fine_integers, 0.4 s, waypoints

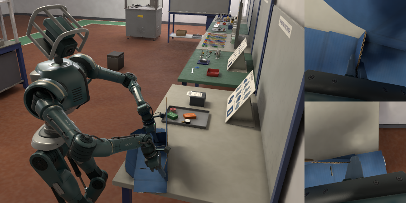R 570 -197 44, 44 5 -89, 9 -100 0, 0. L 504 127 24, 37 3 -93, 11 -99 0, 2. Base. Camera 632 -1226 903, -11 90 -42, 99 12 1
56960,-19702,4387,-30298,-1387,-7139,0,50367,12683,2410,-30670,-1629,-5850,228,0,0,0

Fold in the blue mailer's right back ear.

52194,-16127,4374,-30819,-1544,-4102,0,50278,12952,921,-30730,-1673,-5475,0,2,6,3
